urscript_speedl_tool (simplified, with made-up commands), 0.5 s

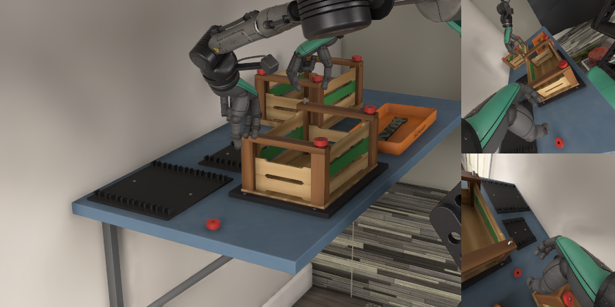R 183 503 1829, 2 100 -1, -100 2 4, 47, tips 16 16 124, 24 78 125, 6 77 125, -10 40 66, -21 39 59. L 12 484 1397, 0 100 0, -39 0 -92, 45, tips 15 -17 124, 24 -77 125, 6 -77 125, -10 -40 66, -21 -39 59. Base. Camera 667, -1 35 94, 100 3 0

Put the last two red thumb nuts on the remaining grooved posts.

right: speedl(in_tool([-0.019, 0.013, 0.212, -0.01, -0.01, -0.10]), a=5)
right: rq_move(131)
right: set_thumb([0.000, 0.000, 0.000])
right: set_index([0.000, 0.000, 0.000])
right: set_middle([0.000, 0.000, 0.000])
right: set_ring([0.000, 0.000, 0.000])
right: set_little([0.000, 0.000, 0.000])
left: speedl(in_tool([-0.097, 0.082, 0.105, 0.00, 0.02, -1.07]), a=5)
left: rq_move(134)
left: set_thumb([0.000, 0.000, 0.000])
left: set_index([0.000, 0.000, 0.000])
left: set_middle([0.000, 0.000, 0.000])
left: set_ring([0.000, 0.000, 0.000])
left: set_little([0.000, 0.000, 0.000])
set_base([0.000, 0.000, 0.000])
